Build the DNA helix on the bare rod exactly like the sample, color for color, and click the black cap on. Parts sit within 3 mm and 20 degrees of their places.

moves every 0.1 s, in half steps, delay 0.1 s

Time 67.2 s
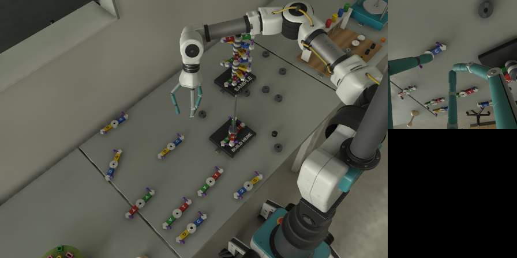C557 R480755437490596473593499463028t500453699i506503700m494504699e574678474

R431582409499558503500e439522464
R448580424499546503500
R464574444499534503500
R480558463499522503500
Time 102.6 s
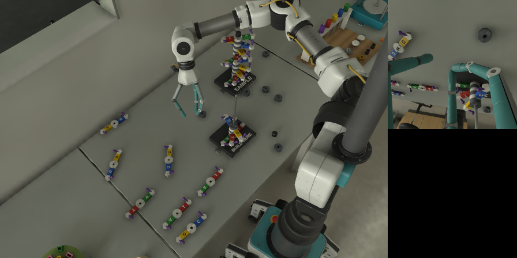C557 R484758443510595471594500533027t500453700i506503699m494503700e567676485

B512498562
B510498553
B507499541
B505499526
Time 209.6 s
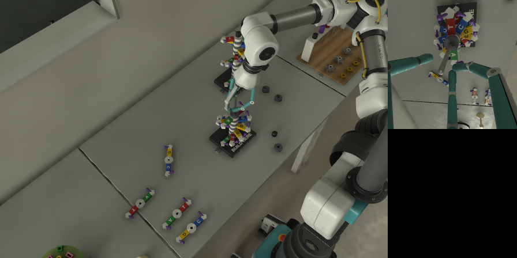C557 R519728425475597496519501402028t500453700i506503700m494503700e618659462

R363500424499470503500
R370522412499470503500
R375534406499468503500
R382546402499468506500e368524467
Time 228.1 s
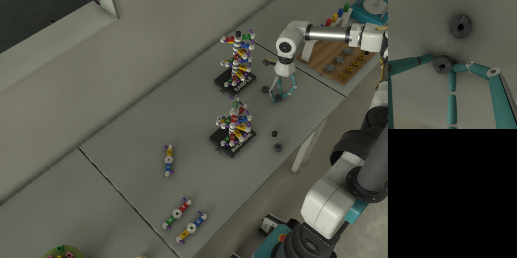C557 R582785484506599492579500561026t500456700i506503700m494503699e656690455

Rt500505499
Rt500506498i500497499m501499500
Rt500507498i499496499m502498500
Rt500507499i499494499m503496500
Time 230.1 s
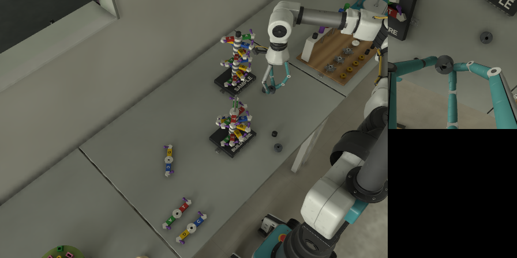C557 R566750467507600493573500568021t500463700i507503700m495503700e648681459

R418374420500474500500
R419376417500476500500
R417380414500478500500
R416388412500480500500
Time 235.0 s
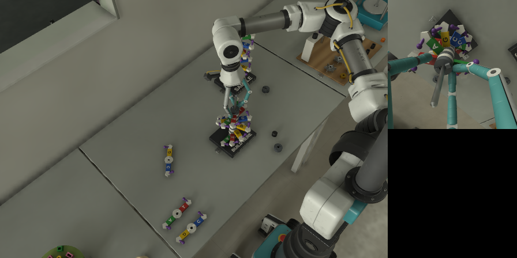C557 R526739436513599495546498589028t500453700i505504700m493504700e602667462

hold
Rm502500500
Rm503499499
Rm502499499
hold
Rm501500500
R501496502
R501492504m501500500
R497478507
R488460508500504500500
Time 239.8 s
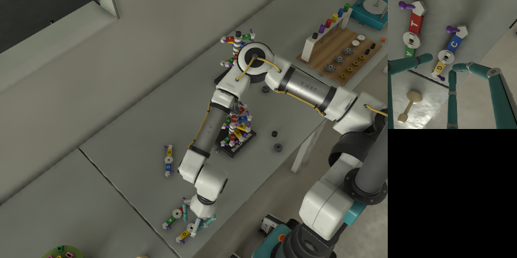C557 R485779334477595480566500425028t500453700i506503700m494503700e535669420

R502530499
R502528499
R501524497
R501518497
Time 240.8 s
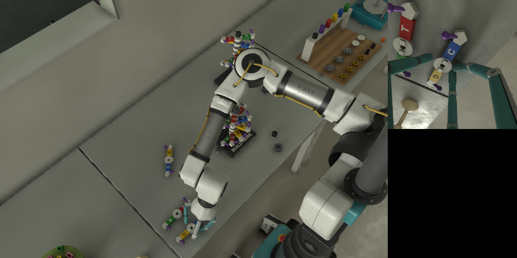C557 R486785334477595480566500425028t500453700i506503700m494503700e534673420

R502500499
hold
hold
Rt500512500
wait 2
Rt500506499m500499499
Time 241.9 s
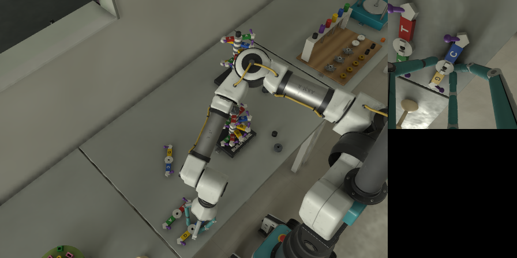C557 R486785334477595480566500425022t500464699i506505700m494505700e534673420

Rt500509499i499493498m504490497
hold
hold
R503480501
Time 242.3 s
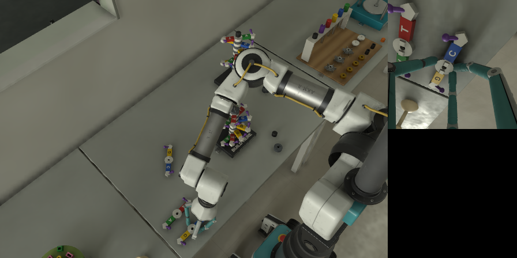C557 R486786334477595480566500425021t500463699i506503699m494504699e534673420

R506460505e513472515
R516428520500496500500e531454535
R529406538500492500500e549440551
R541390559500482500500
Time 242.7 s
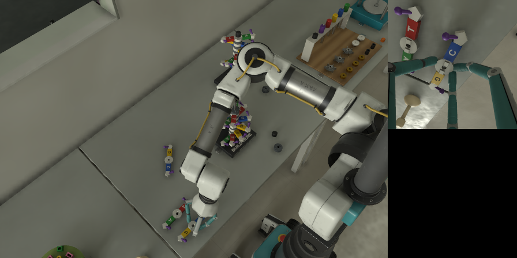C557 R487779336478595480567500426021t500463699i506503699m494504699e535670421

R552386576500474500500
R558386589500464500500
R561390596499458498500
R563394602501454497500
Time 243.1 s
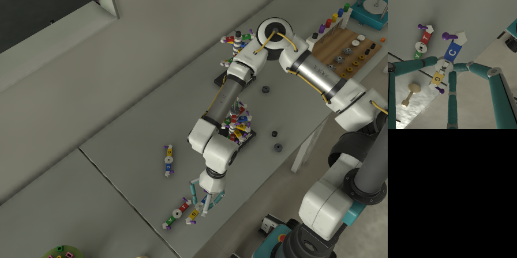C557 R495761349480595477577501436021t500463699i506503699m494504699e549660435

R562398605501450497500
R562400608500448500500
R559404610500444500500
R558406613500442500500
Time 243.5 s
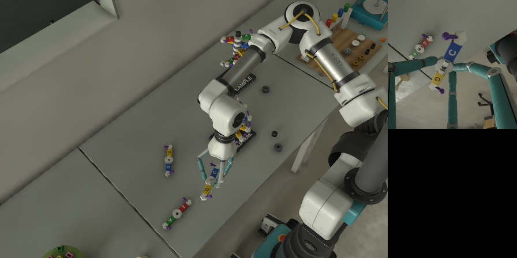C557 R505744366487595473591500459021t500463699i506503699m494504699e569659450

R555408615502442499500
R553410616502442499500
R550412619501440497500e586498526
R549414621499440498500
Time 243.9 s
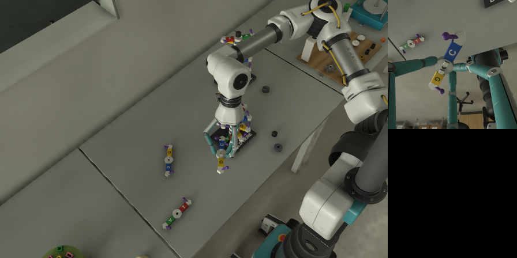C557 R515730385496595470599501490021t500463699i506503699m494504699e587661458

R548416623499442498500
R547418625500444500500
R546422626502448499500
R543436626502454499500e544492504
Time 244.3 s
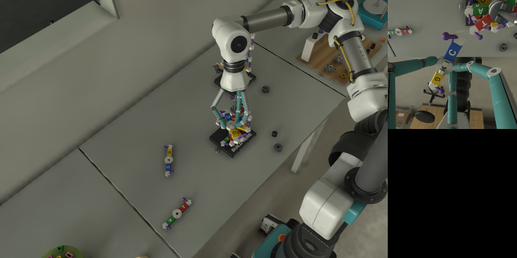C557 R523717405506595470598500521021t500463699i506503699m494504699e599660461

R539450621502460499500
R536472606502472499500
R531490588
R523504562
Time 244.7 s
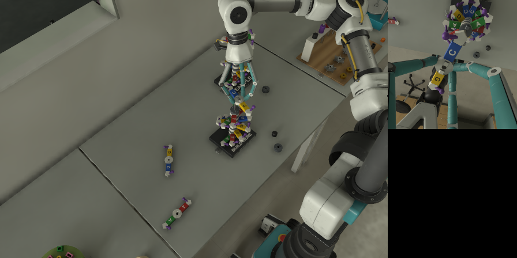C557 R530710425512595472591500541021t500463699i506503699m494504699e606660461

R517508542
R510508525
R506504513
hold
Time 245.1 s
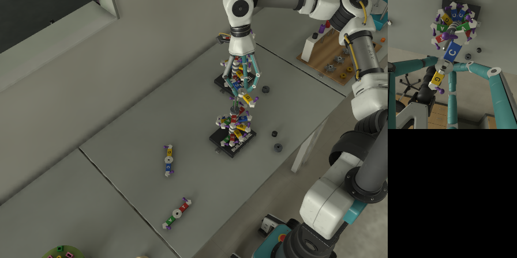C557 R533711432513595473591500542021t500463699i506503699m494504699e609661462

R500500500
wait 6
R499496496
hold
hold
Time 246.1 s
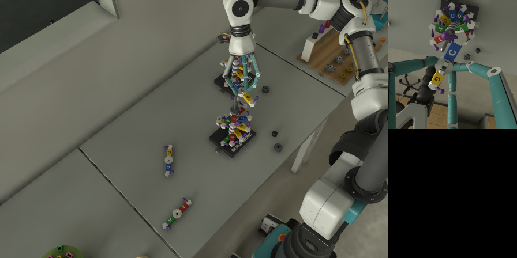C557 R533711433513595473591500542021t500463699i506503699m494504699e610661462

R491498497506502501500
R479500498508502502500
R473502499511502502500
R473504499510502500500
R480506499510502500500
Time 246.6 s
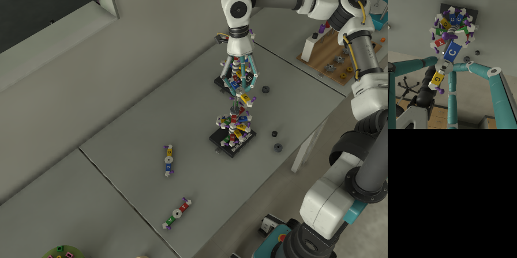C557 R530712433512596476591499541021t500463699i506503699m494504699e608661462

R489508498
R495512496
R498514497
R499516498
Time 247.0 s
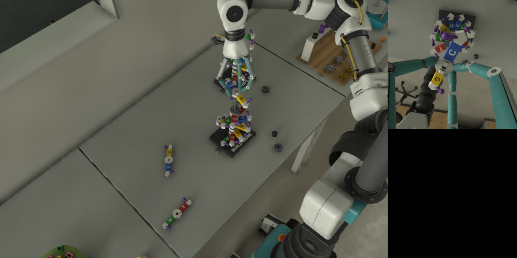C557 R528713434512597480591497540021t500463699i506503699m494504699e605660461

R499516498
R501522497
R499532496
R499546496e506522505
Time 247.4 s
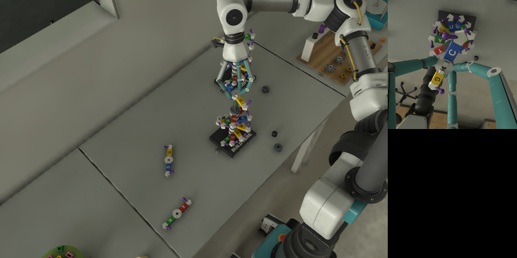C557 R528716434512597480591497540021t500463699i506503699m494504699e605661462

R501560497e509522506
R501568497
R501568497
R499558496
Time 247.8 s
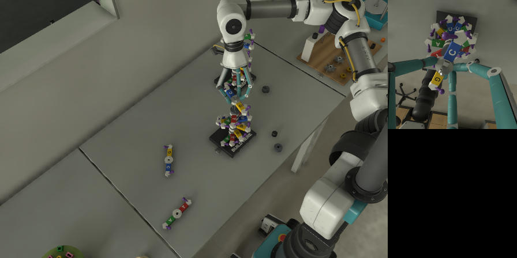C557 R528725434512597480591497540021t500463699i506503699m494504699e606665463

R501544494
R501530497
R501520497
hold
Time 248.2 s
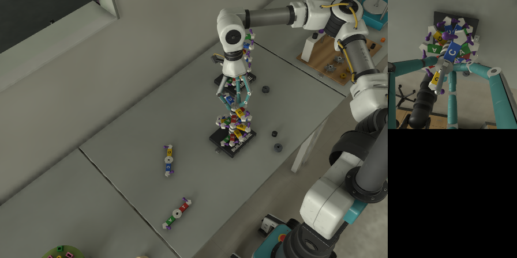C557 R528734434512597480591497540021t500463699i507503699m495504699e607668463

hold
hold
hold
Rt500485500i498501501m500499501
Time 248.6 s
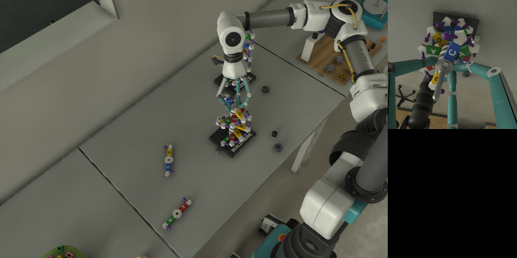C557 R528735434512597480591497540021t500463699i506503699m494504699e607669463

Rt500482500i497501501
R499498496t500481500
Rt500499500i497500500m501498500
Rt500507500i498499498m502497498
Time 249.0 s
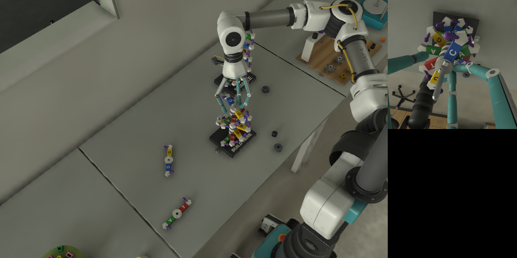C557 R528735434512597480591497540034t500444699i505504701m493504701e607669463

Rt500509500i499498497m503497497
Rt500505500i501499499m501500499
Rm502500499
hold
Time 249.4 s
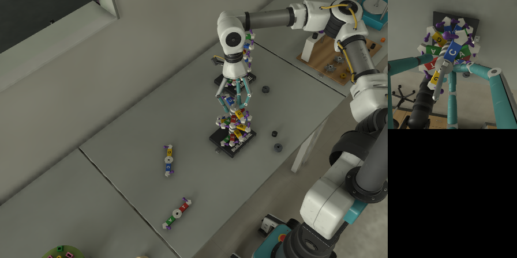C557 R528735434512597480591497540028t500454699i506504699m494504699e607669463

Rm502498499
Rm502497500
Rm502496500
Rm503496500
Rm502495499
hold
R503498498m502496497
R507494500
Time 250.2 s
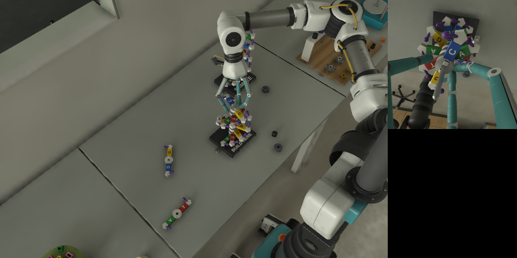C557 R528735434512597480591497540027t500454699i506504700m495503700e607669463

R505482504m502497496
R501468509m501499498
R498454526m500501500
R500448546m499503502
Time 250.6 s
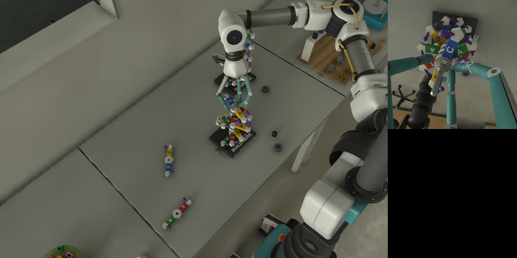C557 R529733435512597480591497540026t500454699i506504699m496500697e608668463

R512460577500504500500t500499500
R528480604501506502500m500501501
R545506622504512502500e558510504
R562528625504518502500e574518502
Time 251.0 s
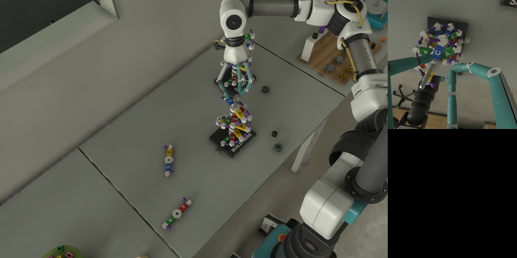C557 R530727446511597480592498539028t500453699i506504699m494503699e610667463

R575544620507524503500
R587554613507528503500
R600562599508530502500
R608566586508534502500
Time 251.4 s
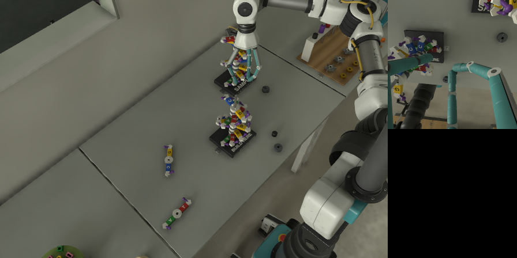C557 R540733466507598481596498528028t500453699i506504699m494503699e623670464

R613574573509534503500
R613580563509536503500
R604594560508536502500
R587604559508536502500
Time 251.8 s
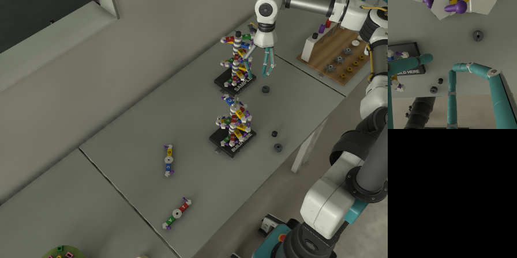C557 R558745479502599484600499509028t500453699i506504699m494503699e640676461

R562614555507532500500e546532486
R541612549507526500500e520524494
R522600536506520501500e504524499
R511584524504516499500
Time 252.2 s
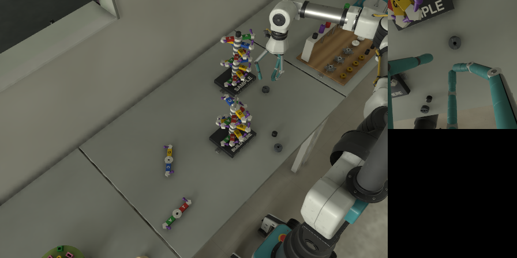C557 R569763489499599487600499491028t500453699i506504699m494503699e649682459

R505562511
R502542503503506501500
R500526500
R501514497
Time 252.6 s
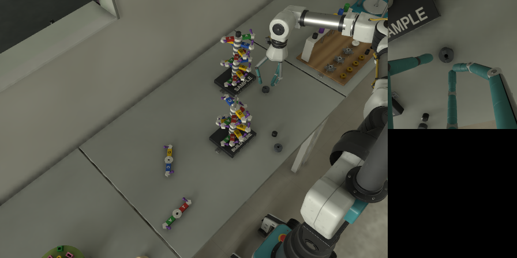C557 R570775493499599489599499484028t500453699i506504699m494503699e649685459

hold
R501502497
hold
hold
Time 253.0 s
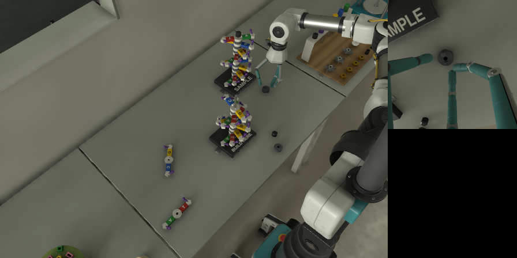C557 R571777493498599490599500484028t500453699i506504699m494503699e649685459

hold
R499502498500502500500
R499510498
R501520497
R502526499
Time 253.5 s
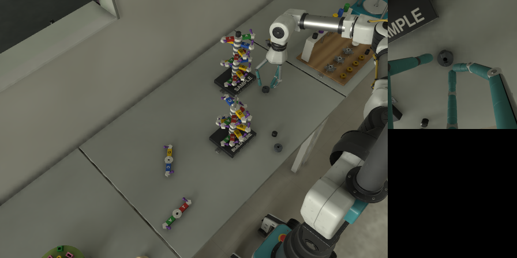C557 R570779493498599489599500483028t500453699i506504699m494503699e649686459

R502528499
R501528497
R501522497
R499516498
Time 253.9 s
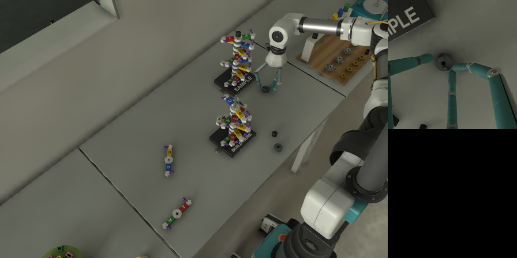C557 R571783493498599489598500483028t500453699i506504699m494503699e648687459

hold
hold
hold
hold
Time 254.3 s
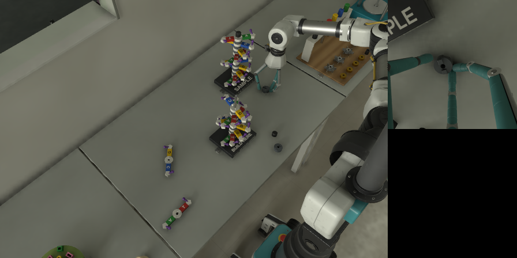C557 R571785493498599489598500483028t500453699i506504699m494503699e648688459

Rt500511500
hold
hold
Rt500505500m500500501
Rt500507500i499498500m501499501
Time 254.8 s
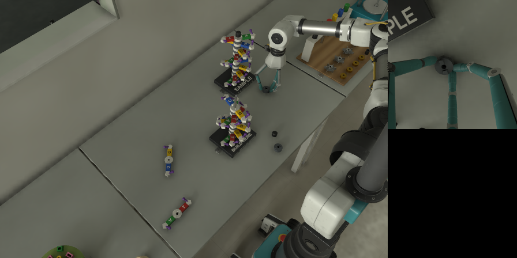C557 R571785493498599490598500483022t500462700i506504700m494504699e648688459

Rt500508500i498497500
Rt500508499i497495499m502497499
Ri497494498m503495498
Rt500507498i496492498m503494497
hold
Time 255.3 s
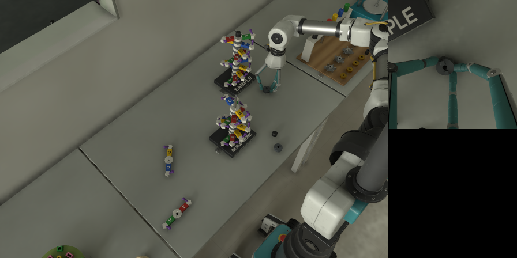C557 R571785493498599490598500483021t500465700i506504700m494505700e648688459

hold
hold
R498478494
R497456488
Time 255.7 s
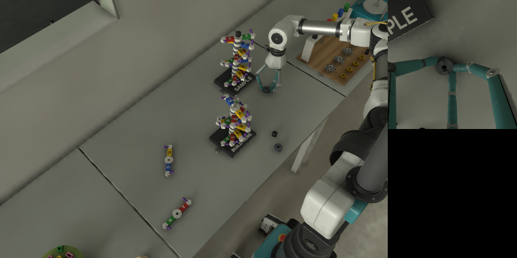C557 R571785493498599489598500483021t500464700i506503700m494504700e648688459

R490424478
R484400462
R474382445500496500500e508468497
R467376428500490500500e502464499
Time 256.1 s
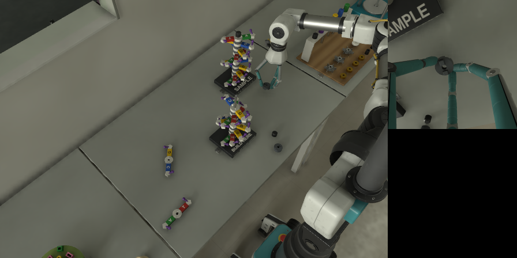C557 R569774489498599490598500483021t500464700i506503700m494504700e649686459

R459374416499484498500
R455376410499478498500
R451378407499474498500
R447380405500472500500
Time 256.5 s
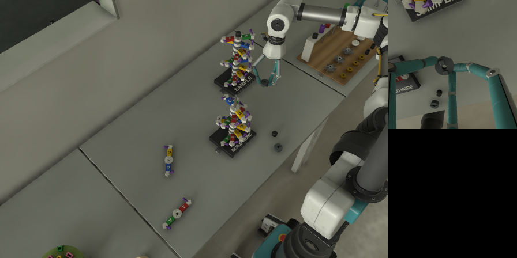C557 R562754477499599490600500492021t500464700i506503700m494504700e649680459

R443380406500472500500
R440382405500470500500
R437386405499470498500e437450511
R436388403499472498500e431444509
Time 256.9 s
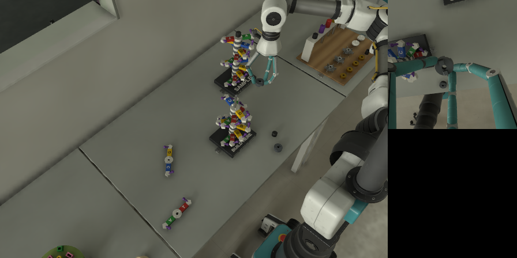C557 R553735462500600490600500508021t500464700i506503700m494504700e642674461

R434392400499474498500
R433398395500478500500
R433410395500482500500
R435426399500486500500
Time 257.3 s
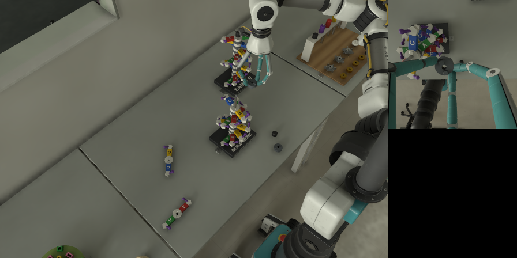C557 R543718447502599490598500522021t500464700i506503700m494503700e629664462

R442448409
R451470425e443474495
R463488443
R474496459
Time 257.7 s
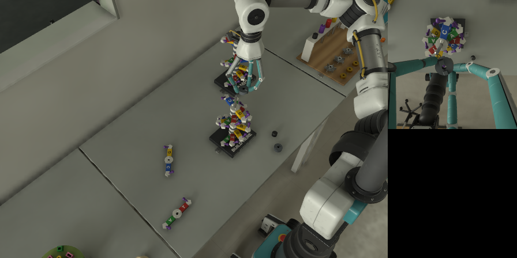C557 R533711433503600491596499526021t500464700i506503700m494503700e616658461

R485502474
R491502484
R495502489
hold
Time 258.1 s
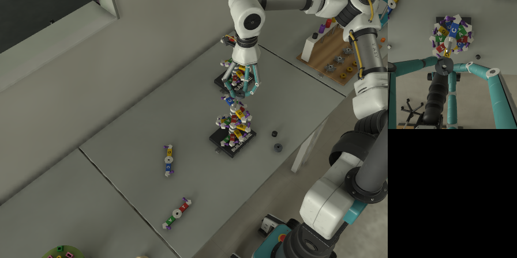C557 R531711429503599490596500526021t500464700i506503700m494503700e612656461

hold
hold
hold
R496498508503498501500
R490500517506496501500
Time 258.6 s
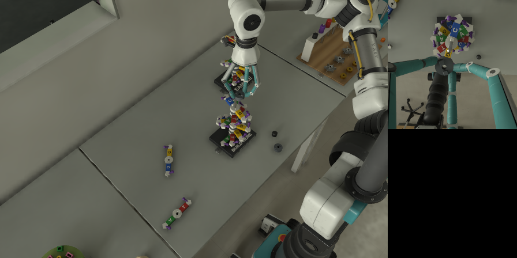C557 R530711429503599490596500526021t500464700i506503700m494503700e611657461

R487502523508496502500
R488506521508496502500
R491506516
R496508508504498502500
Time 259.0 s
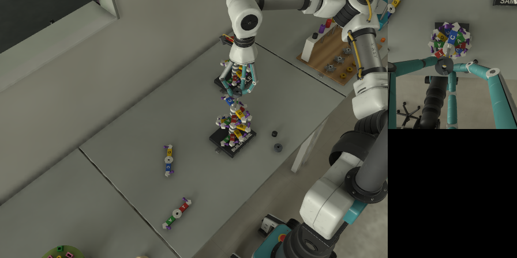C557 R529712433502600494596499528021t500464700i506503700m494503700e611656461

R497510502
R499514498
R499516498
R501516497
